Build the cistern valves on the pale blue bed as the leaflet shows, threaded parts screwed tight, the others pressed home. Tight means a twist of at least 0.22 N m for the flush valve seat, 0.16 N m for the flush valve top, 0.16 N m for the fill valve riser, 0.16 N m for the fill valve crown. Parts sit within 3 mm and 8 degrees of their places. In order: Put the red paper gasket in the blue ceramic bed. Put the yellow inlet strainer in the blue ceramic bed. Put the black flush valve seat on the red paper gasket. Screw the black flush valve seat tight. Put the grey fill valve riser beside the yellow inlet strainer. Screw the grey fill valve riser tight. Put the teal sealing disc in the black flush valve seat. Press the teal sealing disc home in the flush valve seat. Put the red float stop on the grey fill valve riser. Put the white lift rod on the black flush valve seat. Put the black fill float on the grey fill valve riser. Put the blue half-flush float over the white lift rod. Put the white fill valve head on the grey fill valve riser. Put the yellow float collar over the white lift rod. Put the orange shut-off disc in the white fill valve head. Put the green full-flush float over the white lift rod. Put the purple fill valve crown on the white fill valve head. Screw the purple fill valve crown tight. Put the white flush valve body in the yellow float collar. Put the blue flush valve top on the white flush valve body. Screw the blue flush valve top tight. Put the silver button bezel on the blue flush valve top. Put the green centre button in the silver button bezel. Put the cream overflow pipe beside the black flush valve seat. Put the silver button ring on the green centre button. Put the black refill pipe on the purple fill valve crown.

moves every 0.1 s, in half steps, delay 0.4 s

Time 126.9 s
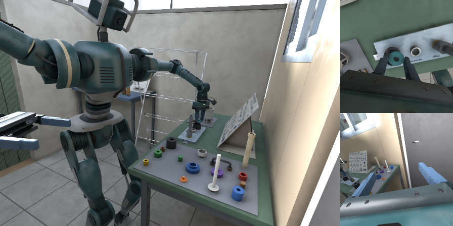C518 R438551344600503502502500400110e363477353 L552602517499600499422499437039e505521568

L500500500
L500500500500500500500
hold
hold
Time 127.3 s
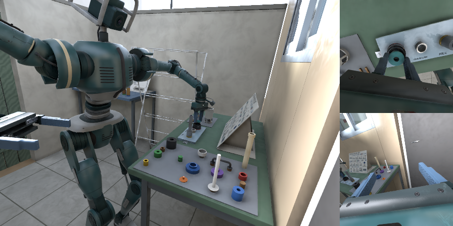C518 R438551344600503502502500400110e363477353 L551604519499600500422499437039e502522570

L498506502
L496510501
L496512501
L498512500
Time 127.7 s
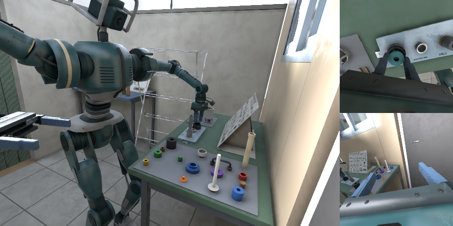C518 R438551344600503502502500400110e363477353 L551604519500600500422500437039e502522570

L500514500
L500512500
L500508500
L500506500
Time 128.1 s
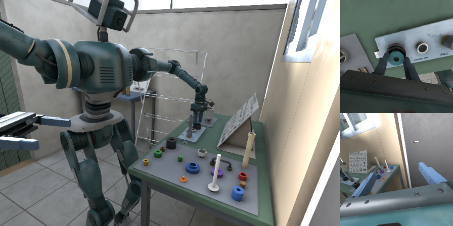C518 R438551344600503502502500400110e363477353 L550606520500600500422500437039e502522570

hold
L500506500
hold
hold
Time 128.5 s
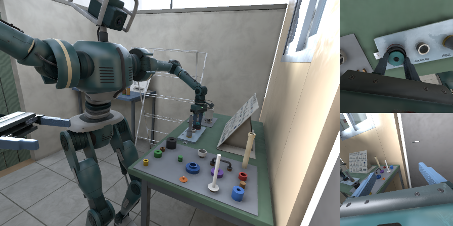C518 R438551344600503502502500400110e363477353 L550607520500600500422500437039e503521569

L500504500498500502510
L500500500498500502509
L504500503500500500500
hold
L500500500
hold
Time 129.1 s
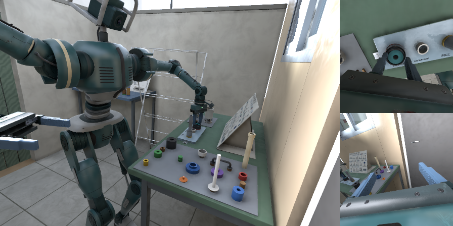C518 R438551344600503502502500400110e363477353 L550607519500600500422500437049e503521569

hold
hold
L500498500
L500494500500500500466
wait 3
